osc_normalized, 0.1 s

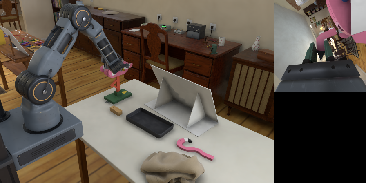R 562 197 1093, 42 90 -10, -24 0 -97, 25. Base. Camera -228 -827 1556, 63 62 -47, 70 -71 1

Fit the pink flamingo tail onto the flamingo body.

[0.001, 0.000, -0.008, 0.000, 0.000, 0.000, 0.99, 0.000, 0.000, 0.000]
